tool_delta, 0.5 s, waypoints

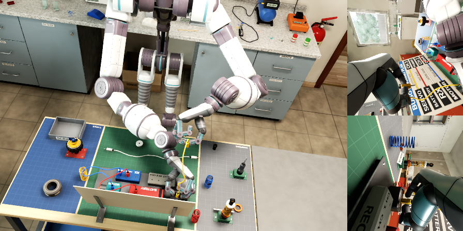R 134 1226 624, -24 49 -84, 93 -13 -34, 11, tips 23 36 133, 26 80 136, 9 55 87. L 139 940 693, -9 57 -81, 100 1 -10, 1, tips 25 -42 133, 27 -69 136, 9 -56 80. Base. Camera 1293, 7 74 66, 100 -10 0

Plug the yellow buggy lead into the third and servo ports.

R495498426500500500501t501500500i500501499m500500505 L501500501500500500499t501496499i501504498m500500500
